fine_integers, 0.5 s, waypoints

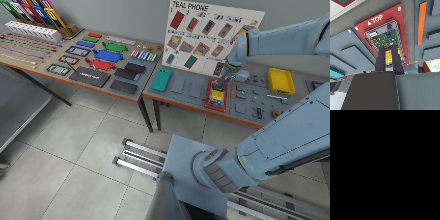R 459 47 875, 1 0 -100, -15 -99 -1, 13. Base. Camera 0 204 1310, 44 14 -89, 31 -95 0
45879,4703,87500,-31277,2393,-100,1277,0,0,0

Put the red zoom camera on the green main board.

40679,8003,87685,-28596,12820,-82,1223,0,-3,1
